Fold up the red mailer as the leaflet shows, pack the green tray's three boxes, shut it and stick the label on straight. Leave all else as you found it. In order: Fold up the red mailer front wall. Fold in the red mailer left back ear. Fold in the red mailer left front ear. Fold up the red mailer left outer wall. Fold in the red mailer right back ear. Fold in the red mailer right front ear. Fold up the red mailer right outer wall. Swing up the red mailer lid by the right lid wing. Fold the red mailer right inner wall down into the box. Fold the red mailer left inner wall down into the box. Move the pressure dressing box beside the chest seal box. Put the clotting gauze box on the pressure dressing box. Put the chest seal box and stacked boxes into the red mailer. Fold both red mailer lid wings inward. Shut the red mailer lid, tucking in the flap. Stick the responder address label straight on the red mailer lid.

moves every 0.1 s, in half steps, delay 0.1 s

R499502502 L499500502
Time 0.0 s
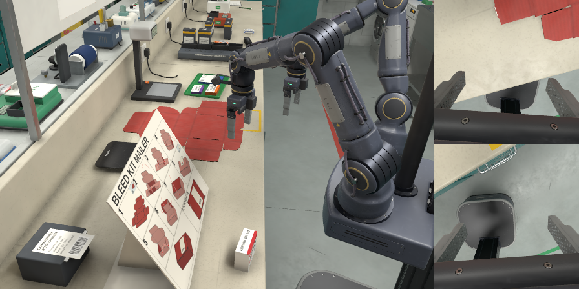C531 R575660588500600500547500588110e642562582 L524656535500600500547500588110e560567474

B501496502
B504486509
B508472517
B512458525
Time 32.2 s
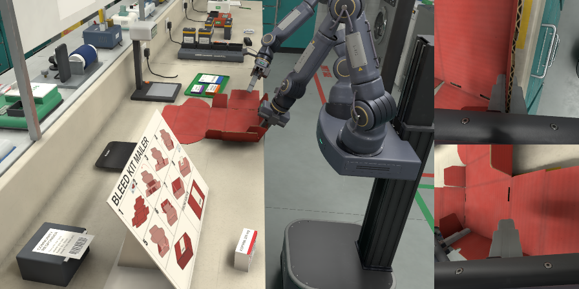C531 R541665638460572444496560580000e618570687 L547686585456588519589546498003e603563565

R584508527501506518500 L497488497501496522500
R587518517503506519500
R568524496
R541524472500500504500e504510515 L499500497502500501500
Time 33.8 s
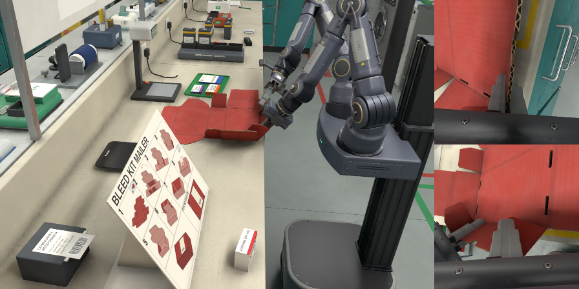C531 R550670614448567446492559580000e611586702 L546684585444581518582557500003e614568587

hold
hold
hold
hold
R503500497
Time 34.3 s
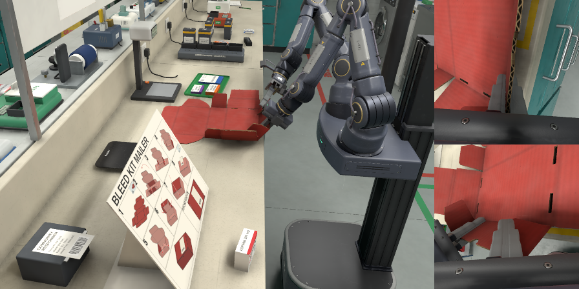C531 R550670613448566446492559580000e609589704 L546684585444581518582557500003e615568587

R504500495 L500498496
hold
hold
hold
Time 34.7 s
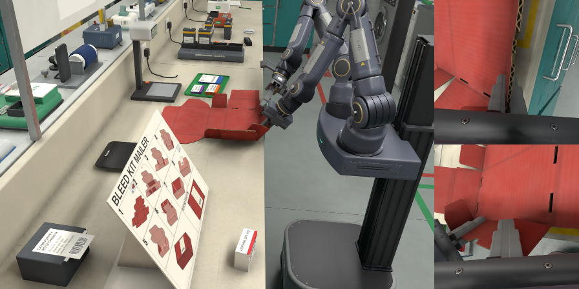C531 R550670613448567446492559581000e609589704 L546684585444581519582557500003e614568587

R496478529500502504500
R493462558501502507500
R511466573
R531484573
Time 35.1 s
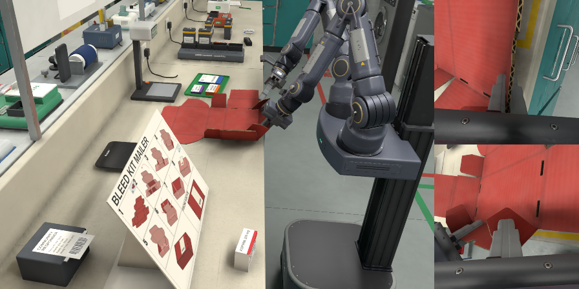C531 R549665621446565447491558581000e618581701 L546684585444581518582557501003e614568586

R540510573
R537534569
R527556556
R517568541
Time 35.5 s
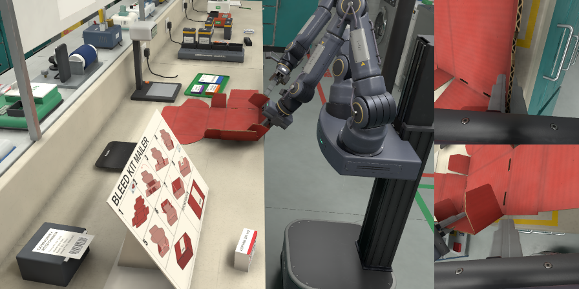C531 R557669637446565447491558581000e634575699 L546684584444581518582557501003e614568586

R502566525500502500500
R486550511
R463530503
R448506498
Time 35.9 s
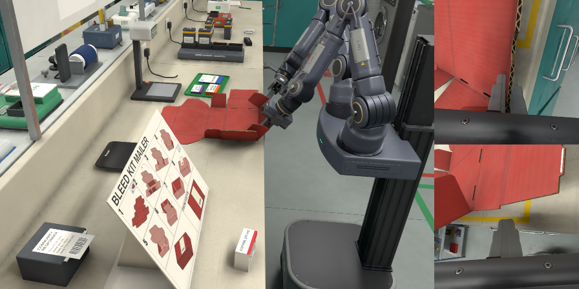C531 R556682642445565447491559580000e632593714 L546684585444581518582557501003e614568586

R458474492
R477448487
R488440479e501420430
R486440472e501428430
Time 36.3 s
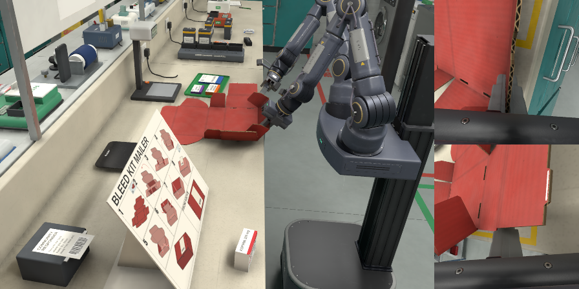C531 R548676640445565447491558581000e625586707 L546684585444580519582557503003e614568586

R486450463e496450446
R486456454e492468459
R488472444e480490480
R489486438
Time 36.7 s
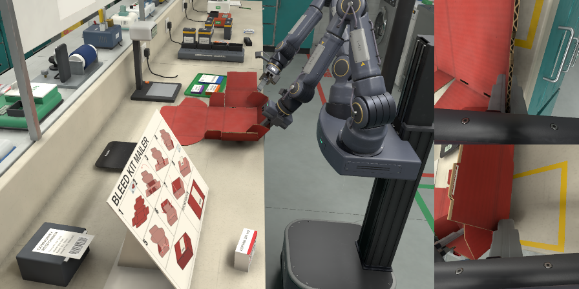C531 R545666632445565447491558581000e624574695 L546684584444580519582557503003e614568586

R492502435
R494512445
R492508488495496498500
R488496527491494496500
